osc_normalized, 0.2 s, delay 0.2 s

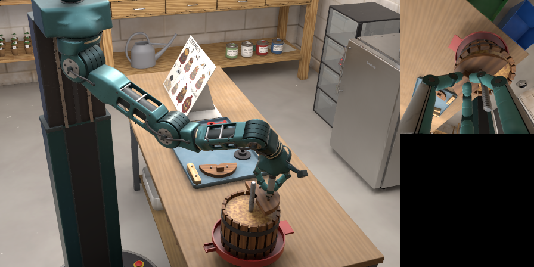R 528 401 249, -14 5 -99, -12 -99 -4, 12, tips 0 -19 151, 11 7 150, -10 6 149. Base. Camera 1453 -347 1143, -75 41 -52, 47 88 2

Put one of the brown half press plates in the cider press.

[0.002, -0.004, -0.015, 0.000, 0.000, 0.000, 1.00, 0.000, 0.000, 0.000, 0.000, 0.000, 0.000, 0.000, 0.000, 0.000, 0.000, 0.000, 0.000]
